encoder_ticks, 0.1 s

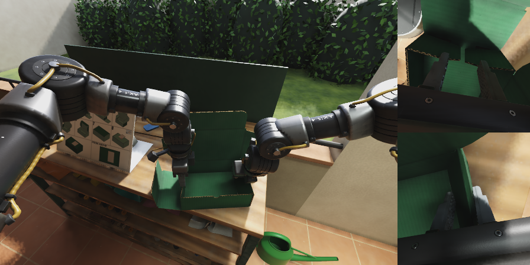R joints 100 20 -120 110 -56 -25 -9, 557 -140 910, 42 7 -90, 11 -99 -3, 28. L joints 103 10 -113 97 -68 10 93, 511 81 944, 1 0 -100, 99 11 1, 44. Torso joints 749. Base. Head 3 39. Camera 132 4 1456, 78 4 -63, 5 -100 0
3189,2276,681,3304,1406,1769,1943,28,3220,2156,766,3152,1276,2161,3107,44,749,0,0,2048,2080,2491

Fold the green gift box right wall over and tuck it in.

3169,2275,668,3282,1413,1761,1920,27,3209,2151,758,3141,1280,2158,3101,46,748,0,0,2048,2080,2491
